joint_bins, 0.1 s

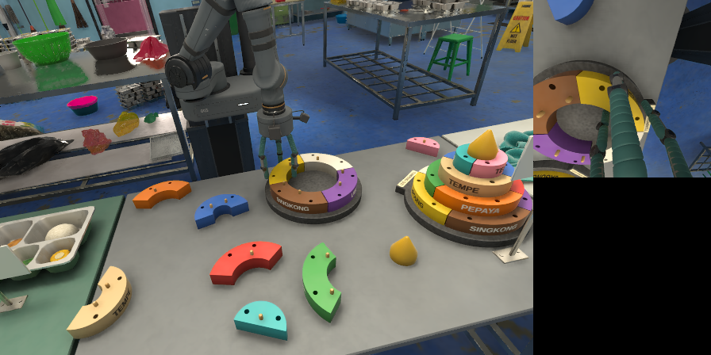R joints 14 -71 34 138 -2 8 98, 353 180 51, 1 1 -100, -68 -73 -1, 82. Torso joints 776. Base. Camera 1134 49 582, -81 9 -57, 18 98 -10

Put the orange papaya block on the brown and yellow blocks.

134 122 119 126 124 141 127 164 127 128 128 128
